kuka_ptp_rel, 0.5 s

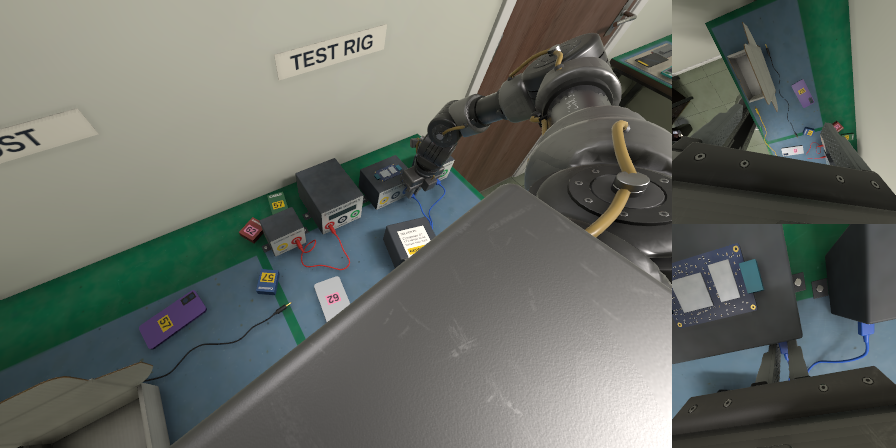R joints 71 67 -121 79 -34 -2 114, 423 -593 46, 14 -2 -99, -16 -99 -1, 12. L joints 137 35 -124 112 -72 33 -149, 476 281 483, 1 0 -100, 76 -65 1, 110. Torso joints 888. Base. Camera 101 -42 771, 43 -34 -83, -62 -79 0

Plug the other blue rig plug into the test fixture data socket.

R: PTP_REL {A1 0.03, A2 0.89, A3 0.17, A4 1.35, A5 -1.56, A6 0.01, A7 -0.19}
R: GRIP(0.2)
L: PTP_REL {A1 0.49, A2 0.57, A3 0.22, A4 1.06, A5 -0.06, A6 -0.09, A7 0.55}
SET_base({forward 0.2, left 0.0, turn_left 0.05})
